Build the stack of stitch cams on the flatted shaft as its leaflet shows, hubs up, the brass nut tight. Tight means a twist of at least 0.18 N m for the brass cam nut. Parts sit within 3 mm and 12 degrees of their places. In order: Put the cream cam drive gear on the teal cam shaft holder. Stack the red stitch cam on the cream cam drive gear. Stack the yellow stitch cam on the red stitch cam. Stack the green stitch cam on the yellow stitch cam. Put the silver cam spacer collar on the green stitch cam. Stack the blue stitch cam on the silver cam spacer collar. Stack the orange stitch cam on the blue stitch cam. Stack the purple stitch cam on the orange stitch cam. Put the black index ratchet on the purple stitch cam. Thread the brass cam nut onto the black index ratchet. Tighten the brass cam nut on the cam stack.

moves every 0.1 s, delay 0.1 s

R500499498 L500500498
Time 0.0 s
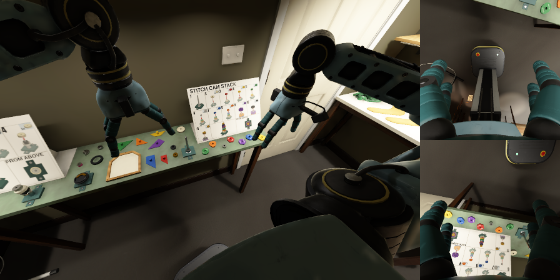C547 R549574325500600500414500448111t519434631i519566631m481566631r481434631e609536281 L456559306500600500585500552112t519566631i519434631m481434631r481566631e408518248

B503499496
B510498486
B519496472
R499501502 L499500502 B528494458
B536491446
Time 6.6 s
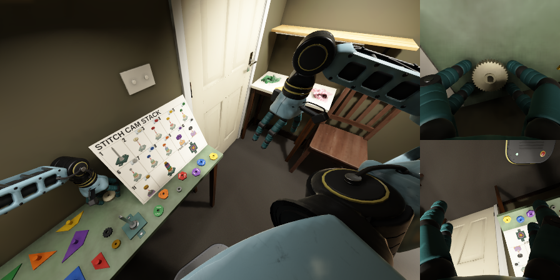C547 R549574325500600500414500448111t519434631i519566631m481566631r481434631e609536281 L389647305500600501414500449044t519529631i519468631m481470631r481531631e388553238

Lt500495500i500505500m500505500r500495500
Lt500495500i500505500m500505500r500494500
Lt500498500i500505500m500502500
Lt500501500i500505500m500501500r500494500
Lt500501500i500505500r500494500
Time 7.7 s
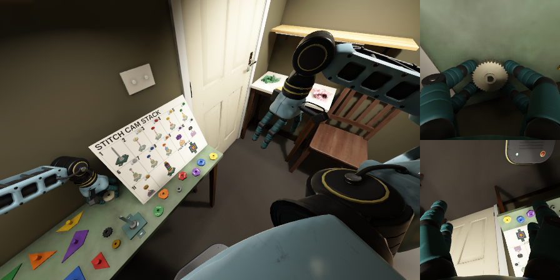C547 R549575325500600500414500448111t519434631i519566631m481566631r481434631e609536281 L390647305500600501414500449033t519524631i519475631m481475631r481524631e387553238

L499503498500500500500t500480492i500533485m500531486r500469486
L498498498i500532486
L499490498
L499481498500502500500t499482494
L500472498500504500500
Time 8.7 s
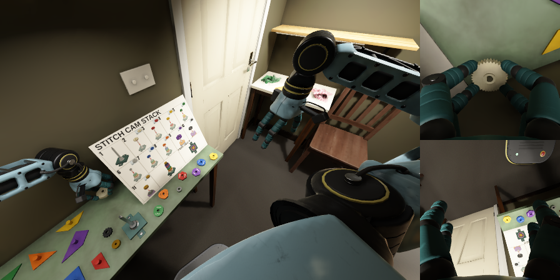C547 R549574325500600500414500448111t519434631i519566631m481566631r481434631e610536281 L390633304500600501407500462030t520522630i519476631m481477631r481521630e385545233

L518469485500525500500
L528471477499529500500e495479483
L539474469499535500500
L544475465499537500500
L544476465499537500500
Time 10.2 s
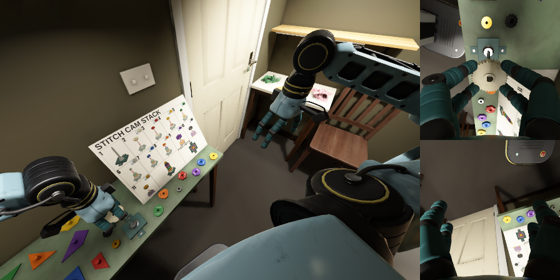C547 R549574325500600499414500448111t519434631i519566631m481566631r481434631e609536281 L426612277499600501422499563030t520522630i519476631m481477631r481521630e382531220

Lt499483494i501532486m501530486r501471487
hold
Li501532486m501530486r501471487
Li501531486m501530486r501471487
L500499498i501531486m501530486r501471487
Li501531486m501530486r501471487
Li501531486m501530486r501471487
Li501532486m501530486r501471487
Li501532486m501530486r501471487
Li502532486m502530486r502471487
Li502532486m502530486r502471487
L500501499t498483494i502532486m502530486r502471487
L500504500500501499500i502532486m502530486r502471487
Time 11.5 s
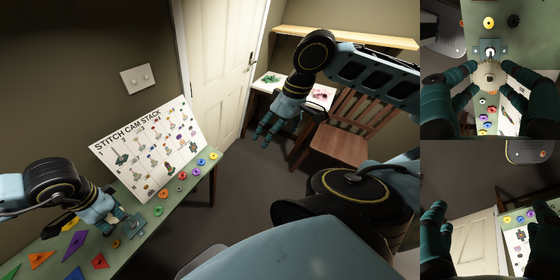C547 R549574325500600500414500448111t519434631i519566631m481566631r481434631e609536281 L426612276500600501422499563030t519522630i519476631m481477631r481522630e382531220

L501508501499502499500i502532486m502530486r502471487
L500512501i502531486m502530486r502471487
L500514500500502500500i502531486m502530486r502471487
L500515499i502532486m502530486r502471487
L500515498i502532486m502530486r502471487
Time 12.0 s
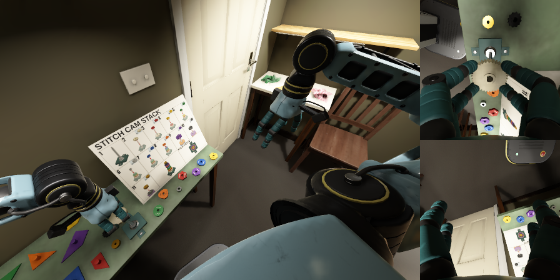C547 R549574325500600500414500448111t519434631i519566631m481566631r481434631e609536281 L427617277500600500424500565030t519522630i519476631m481477631r481522630e382533221

L500519499i502532486m502530486r502471487
L500525498i502531486m502530486r502471487
L500529498i502531486m502530486r502471487
L501531498i502531486m502530486r502471487
L500532498i502531486m502530486r502471487
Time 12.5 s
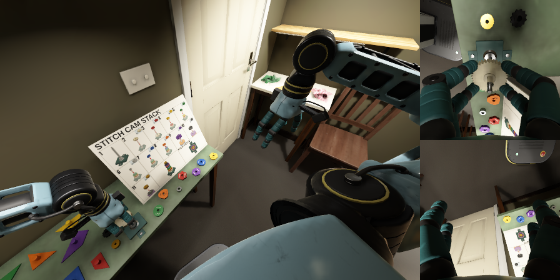C547 R549574325500600500414500448111t519434631i519566631m481566631r481434631e610536281 L427627277500600500424500565030t519522630i519476631m481477631r481522631e382538225

L500531498i502531486m502530486r502471487
L500526498i502532485m502530486r502471487e503510510
L500520498i502531486m502530486r502471487
L501512498i502531486m502530486r502471487
Li502531486m502530486r502471487
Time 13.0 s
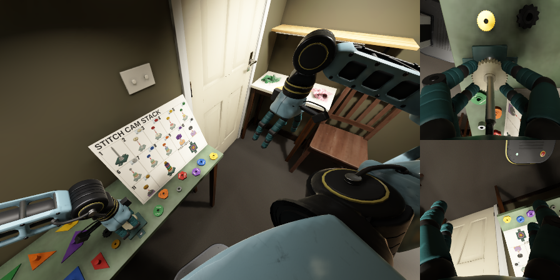C547 R549574325500600500414500448111t519434631i519566631m481566631r481434631e610536281 L427637277500600500424500565030t519522630i519476631m481477631r481522631e383542228

Li502531486m502530486r502471487
Li502531486m502530486r502471487
Li502531486m502530486r502471487
Li502531486m502530486r502471487
Lt499487496i502527490m502526490r502474490
Lt499498502i502513499m502512499r502489499
Lt499520505i501490504m501489504r501516505
Lt500534503i500468503m500467503r500535502
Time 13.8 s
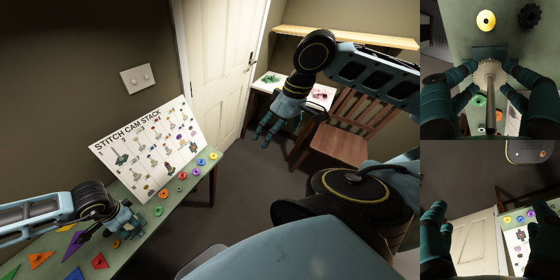C547 R549574325500600500414500448111t519434631i519566631m481566631r481434631e610536281 L427637277500600500424500565032t519525632i519477632m481477631r481524632e383542228

Lt500535500i500462500m500462500r500540499
Lt500526496i500468497m500468497r500532496
Lt500514497i500479496m500479496r500518496
hold
Lt500503499
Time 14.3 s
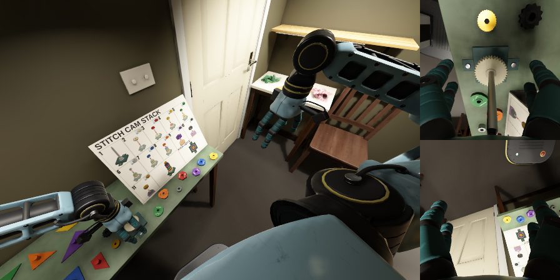C547 R549574325500600500414500448111t519434631i519566631m481566631r481434631e610536281 L427637277500600500424500565111t519565632i519438632m481438632r481564632e383542229

hold
hold
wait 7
R491505499t500512500i500488500m500488500r500512500 L499494499t500488500i500512500m500512500r500488500
R482510499501499500500 L499488499
R471516499501498500500t500511500i500489500m500489500r500511500 L500483499t500489500i500511500m500511500
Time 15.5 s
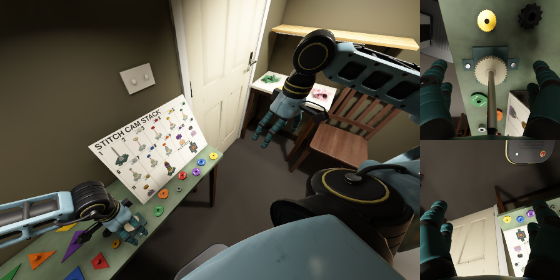C547 R548575325500600500414500448104t519440632i519561632m481561632r481439632e609537284 L427637277500600500424500565106t519561632i519439632m481439632r481561632e382541228

R465520499501496500500t500510499i500490499m500490499r500510499 L500482499500501500500t500489499i500510499m500510499r500490499
R459523500500495500500t500511498i500490499m500490499r500510499 L500478499500504500500t500488498i500511499m500511499r500490499
R455526500500494501500t500511494i500489496m500489496r500511496 L500473499500507500500t500488494i500511497m500511497r500489497
R452527500500493501500t500514486i500488489m500488489r500512489 L499469499500510500500t500485486i500512489m500512489r500489490
R451527500500493501500t500516483i500483483m500483483r500517483 L499468499499511500500t500484483i500516484m500516484r500485485
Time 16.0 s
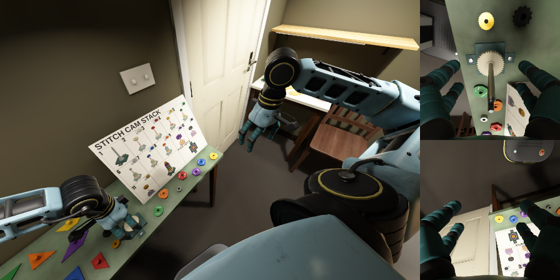C547 R532584325501600500418500443071t519457628i519545630m481545630r481455630e601548302 L427628277500600501427500569070t519542628i519455630m481455630r481545630e382537224

R451527500501493501500i500485484m500485484r500515484 L495469498499512500500t500487486i500515484m500515484r500485484
R451528500501493500500t500502500i500493498m500493498r500507498 L490472497500513500500t500494493i500512487m500512487r500487487
R451528499501493500500t500502498i500497496m500497496r500503496e456535530 L485474496500514500500t500497496i500504494m500505494r500495493
R450528499501493500500t500504497i500496498m500496498r500504498e455526526 L481476495500515500500i500503496m500503496r500497496
R451528499501493501500t500511493i500487493m500487493r500513493e457519521 L478480494500515500500t500499499i500501499m500501499r500499499
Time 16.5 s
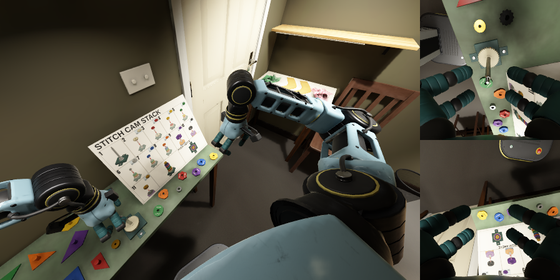C547 R512596326501600500424500435043t519470615i519530617m481530617r481470617e582564317 L423616276500600500441500581038t519527611i519472612m481472612r481528612e380533217

R451528500501492501500t500501499i500499499m500499499r500501499e457518518 L475485494500514500500t500496498i500507497m500507497r500493497
R452528500501492501500t500504497i500491494m500491494r500509494e456518515 L472490493500514500500t500499499i500502499m500502499r500498499
R452528500501492501500t500495501i500505499m500505499r500495499 L469493493500514501500t500501500i500500499m500500499r500500499
R452528501501493501500 L467495493500515501500t500502501
R452528501501493501500 L466496493499515501500
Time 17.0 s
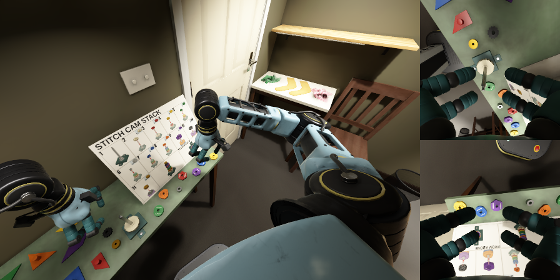C547 R492608327500600500431500427031t519475611i519523611m481523611r481477611e564572323 L412610274501600501459500591034t519525610i519475610m481475610r481525611e378534207

R453529501501493501500 L466496493500514500500e498503481
R454530501501493501500 L467496492500514500500
R457533501501493501500 L467496492500514500500
R461537501501493501500 L468496492500514501500
R470542501501493501500 L468496493500514501500
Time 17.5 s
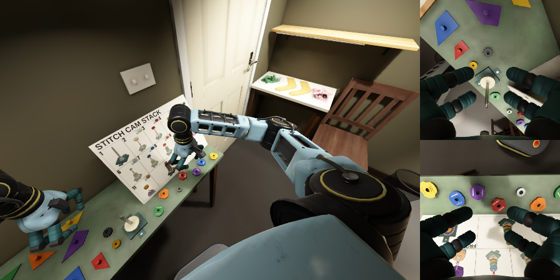C547 R473621327501600500439500421038t519472612i519527612m481527612r481473612e547578323 L398609271501600500479500598036t519526611i519474610m481474610r481526611e378536198

R480547501501493501500 L469496493500514501500
R489547501501494501500 L470496494500513501500
R495545501501495501500 L472496494500512501500
R499539501 L476496495500508501500
R501532501 L480497496500505501500
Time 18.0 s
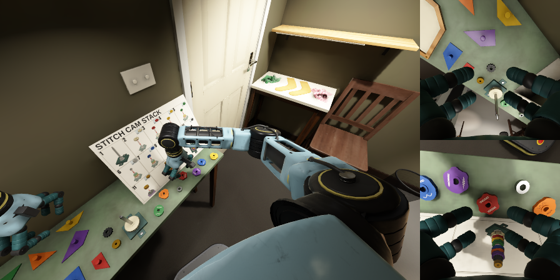C547 R465639327501600500446500416038t519472612i519527612m481527612r481473612e541584320 L385608269501600500498500600036t519526611i519474610m481474610r481526611e378539193

R502520501 L484497496500503501500
L487498496
R502503500 L491498497
hold
R502500500500499500500
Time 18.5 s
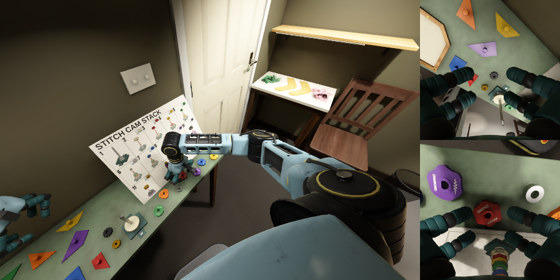C547 R465646328500600500446500416038t519472612i519527612m481527612r481473612e541585319 L379607267500600500502500600036t519526611i519474610m481474610r481526611e378539192

hold
hold
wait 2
L502499500
R502499499 L503499500
hold
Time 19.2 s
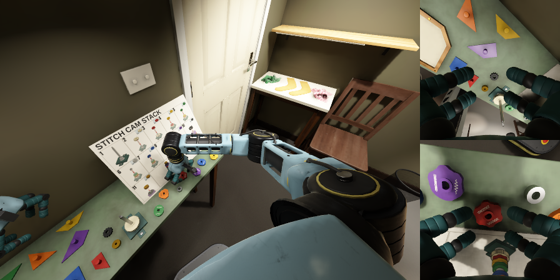C547 R465646328500600500447500415038t519472612i519527612m481527612r481473612e541585319 L379607268500600500502500600036t519526611i519474610m481474610r481526611e378539192

L502499500
hold
hold
R501507500t500503498i500497498m500497498r500503498
R501515501
R501518500t500503498i500497498m500497498r500503498
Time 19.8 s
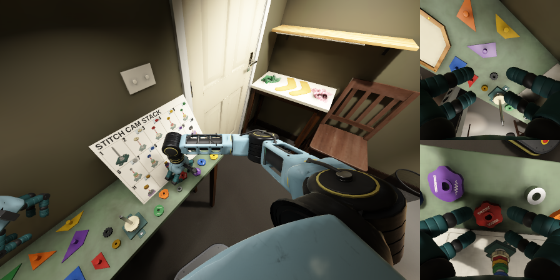C547 R465648328500600500447500415035t519474610i519526611m481526611r481474611e541586319 L379607268500600500502500600036t519526611i519474610m481474610r481526611e378539192

R501515500500501501500t500503499i500497499m500497499r500503499
R501509500t500503499i500497499m500497499r500503499
Rt500504499i500496499m500496499r500504499
R502501500500500500500t500505499i500494499m500494499r500506499
Rt500505500i500495500r500505500
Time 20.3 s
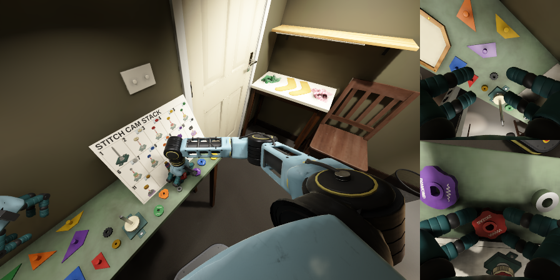C547 R465652328500600500447500415027t519478609i519522609m481522609r481478609e541587318 L379607268500600500502500600036t519526611i519474610m481474610r481526611e378539192

Rt500505500i500495500m500495500r500505500
R501500499t500502499i500497498m500497498r500503498
Rt500505495i500490493m500490493r500509493
Rt500509492i500485488m500485488r500515488
Rt500510493i500485489m500484489r500515489
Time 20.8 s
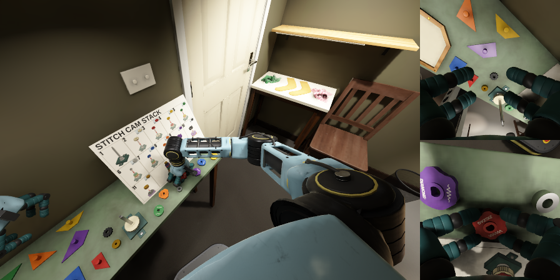C547 R465652328500600500447500415018t519483607i519517608m481518608r481482608e541587318 L379607268500600500502500600036t519526611i519474610m481474610r481526611e378539192

Rt500508494m500486490
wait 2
R501491500
R501482500
R501473500500501500500
R501469499500503500500
R500467499500505500500
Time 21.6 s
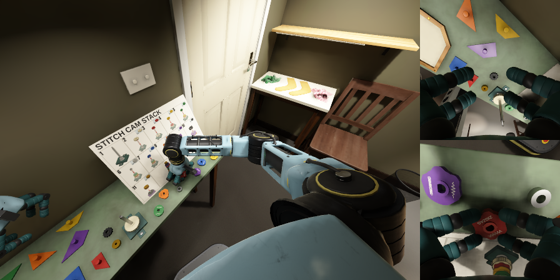C547 R465646328500600500446500416018t519483607i519517608m481518608r481482608e542585319 L379607268500600500502500600036t519526611i519474610m481474610r481526611e378539192

R499467497500507500500
R496467493500508500500
R493468489500510500500
R487468480500511500500
R480469472500514500500e476493500
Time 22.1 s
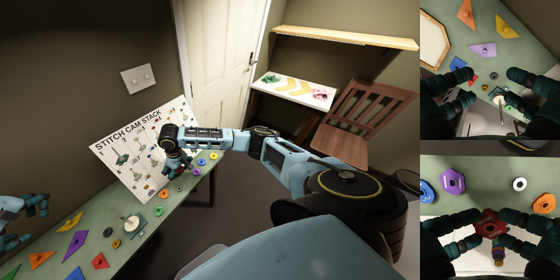C547 R464633325500600501437500422018t519483607i519517608m481518608r481482608e540582321 L379607268500600500502500600036t519526611i519474610m481474610r481526611e378539192

R471471460499517500500
R464473449499519500500
R459475442499521500500e449491489
R457476439500522500500e446483488
R456479438500522500500e443479484
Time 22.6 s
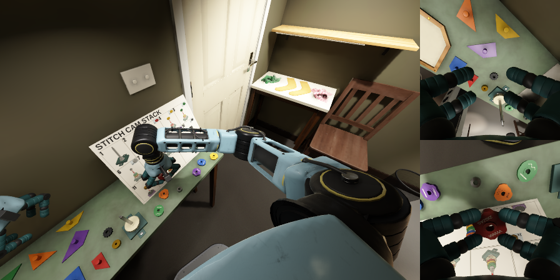C547 R450622307500600500419500441018t519483607i519517608m481518608r481482608e522579318 L379607268500600500502500600036t519526611i519474610m481474610r481526611e378539192

R456483438500522500500e445484477
R458490441499520501500
R461497446499518501500
R469501456499512501500
R478503467500507501500
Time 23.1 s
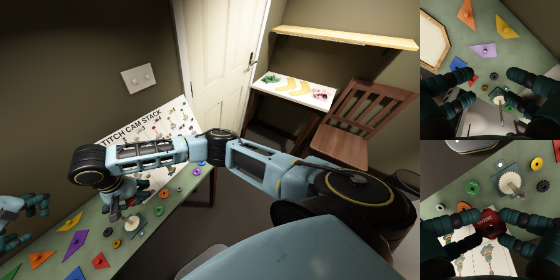C547 R432617284501600500406501467018t519483607i519517608m481517608r481482608e502575307 L379607268500600500502500600036t519526611i519474610m481474610r481526611e378539192

R488503480
hold
hold
L502499500
hold
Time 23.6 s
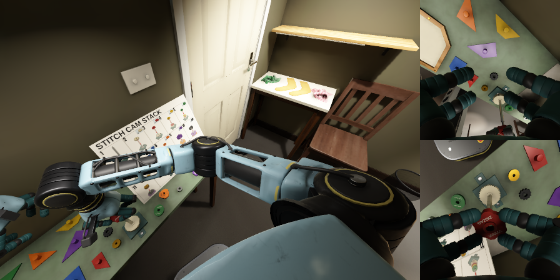C547 R427618277500600500404501470018t519483607i519517608m481517608r481482608e498575303 L379607268500600500502500600036t519526611i519474610m481474610r481526611e378539192

hold
R502503499500498501500
R502508499500496501500
R502512500
R502513500
R502514500
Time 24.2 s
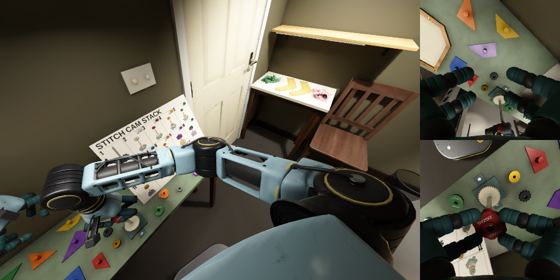C547 R427620277500600500406500467018t519483607i519517608m481517608r481482608e499576303 L379607268500600500502500600036t519526611i519474610m481474610r481526611e378539192

R502516500
R501520500500499500500
R501525499
R501528499
R501529499500499500500
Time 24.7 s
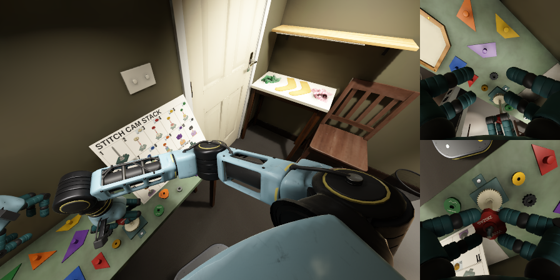C547 R427629277500600500406500466018t519482607i519517607m481517608r481482608e500580302 L379607268500600500502500600036t519526611i519474610m481474610r481526611e378539192

R501525499
R501519499
R501511499500499501500
hold
hold
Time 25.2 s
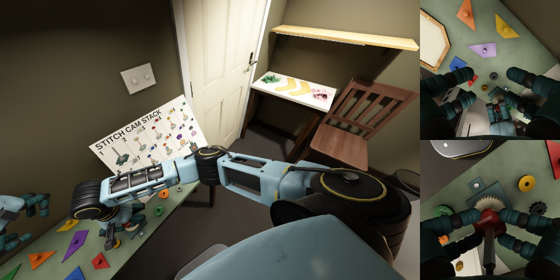C547 R427637277500600500406500465018t519482607i519517607m481517608r481482608e500582301 L379607268500600500502500600036t519526611i519474610m481474610r481526611e378539192

R501500499500500500500
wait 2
Rt500504498i500493496m500493496r500508496
Rt500501500i500501500m500501500r500501500
Rt500498500i500502500m500502500r500498500
Rt500496500i500504500m500504500r500496500
Rt500491504i500509504m500509504r500492503
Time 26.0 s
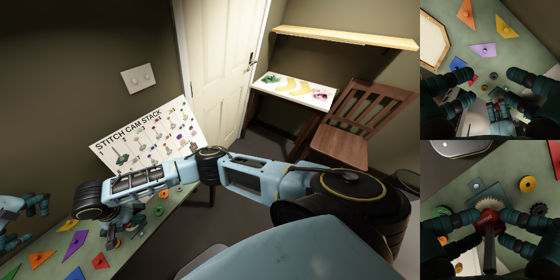C547 R427638277500600500406500465020t519481607i519518607m481518608r481481608e500582301 L379607268500600500502500600036t519526611i519474610m481474610r481526611e378539192

Rt500491505i500509504m500509504r500491504
Rt500494504r500493504
Rr500497502
hold
Ri500501501
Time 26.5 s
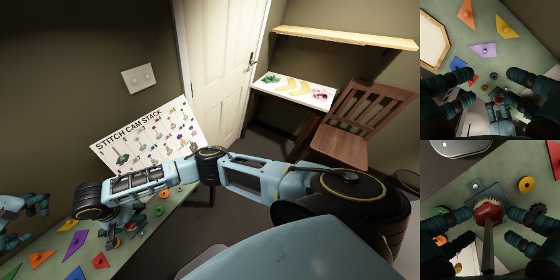C547 R427638277500600500406500465038t519472612i519527611m481527611r481472612e501582301 L379607268500600500502500600036t519526611i519474610m481474610r481526611e378539192

R501492500
R502479500
R504461501500499500500
R507445503500498500500e498478513
R519447511500497500500
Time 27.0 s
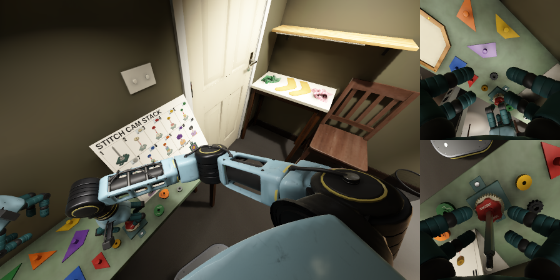C547 R428630277499600500406500465039t519472612i519528612m481527612r481472612e501579303 L379607268500600500502500600036t519526611i519474610m481474610r481526611e378539192

R537463524500495500500
R553484535500495499500e546492541
R563499542500494499500e558495542
R567506543500494499500e564496537
R567509543500494498500
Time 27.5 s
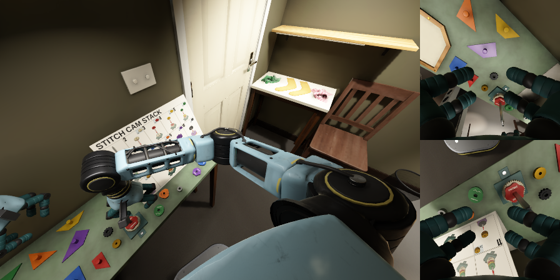C547 R445619288498600500409499458039t519472612i519528612m481527612r481473612e519576318 L379607268500600500502500600036t519526611i519474610m481474610r481526611e378539192

R565510545500494498500
R563509548500494498500
R559509553500494499500
R556509557500494499500
R552509560500494499500
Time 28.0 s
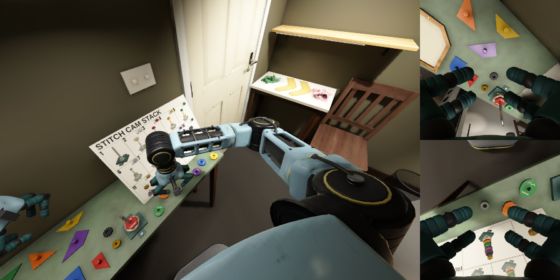C547 R470623308499600500413499451039t519472612i519528612m481527612r481473612e548574325 L379607268500600500502500600036t519526611i519474610m481474610r481526611e378539192

R548508563500494499500
R546508564500495499500
R544507565500495499500
R544509565501495499500
R543513564501494500500
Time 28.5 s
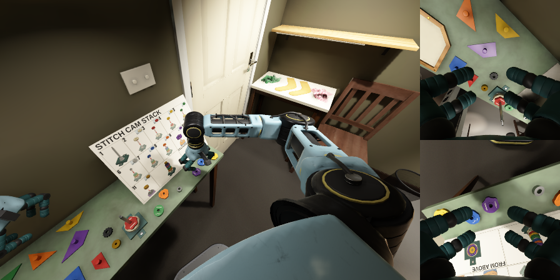C547 R489627334500600499417499444039t519472612i519528612m481527612r481473612e566570323 L379607268500600500502500600036t519526611i519474610m481474610r481526611e377539192

R539523558501494500500
R533538548501495500500
R524547534501496499500
R513547518
R505536507
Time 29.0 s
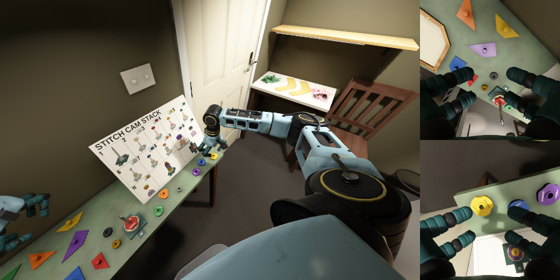C547 R502639355500600499422499438039t519472612i519528612m481527612r481473612e569572321 L379607268500600500502500600036t519526611i519474610m481474610r481526611e377539192

hold
R500509498
hold
hold
hold
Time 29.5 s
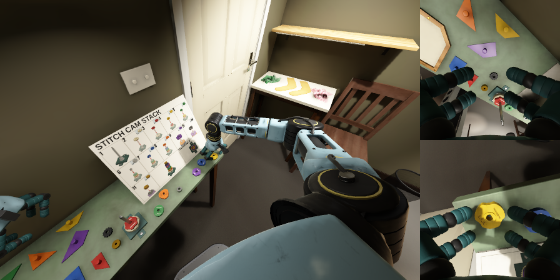C547 R503647356500600500422500437039t519472612i519528612m481527612r481473612e569574321 L379607268500600500502500600036t519526611i519474610m481474610r481526611e377539192

hold
hold
R500499499
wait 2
R500507499t500502498i500497498m500497498r500502498
R500514499
R500518499t500503498i500497498m500497498r500502498
R501515499t500503498i500497498m500497498r500503498
